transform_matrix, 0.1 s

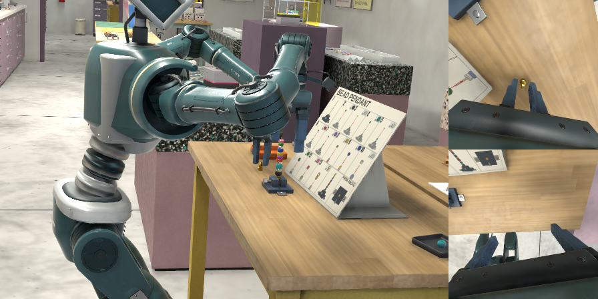R 297 -301 1054, 0 -1 -100, 0 -100 1, 110. L 457 167 880, 0 0 -100, -58 82 0, 24. Base. Camera -395 -1645 1383, 36 90 -23, 93 -36 6
right matrix: 1.000 0.000 -0.005 0.297 0.000 -1.000 -0.007 -0.301 -0.005 0.007 -1.000 1.054; gripper: 0.110
left matrix: -0.816 -0.578 -0.001 0.457 -0.578 0.816 -0.003 0.167 0.003 -0.002 -1.000 0.880; gripper: 0.024
base: 0.000 0.000 0.000

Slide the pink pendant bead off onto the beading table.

right matrix: 1.000 0.000 -0.004 0.297 0.000 -1.000 -0.007 -0.301 -0.004 0.007 -1.000 1.054
left matrix: -0.856 -0.516 -0.001 0.455 -0.516 0.856 -0.003 0.155 0.003 -0.002 -1.000 0.911
